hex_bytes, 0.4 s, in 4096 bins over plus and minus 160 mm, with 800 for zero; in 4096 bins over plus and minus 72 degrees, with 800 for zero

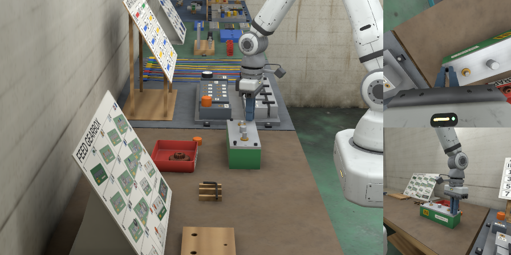R 182 590 1827, 0 100 0, -33 0 -94, 8. Base. Camera 672, 0 33 95, 100 -1 0

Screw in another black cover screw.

8008008007FF802545C9D800800800
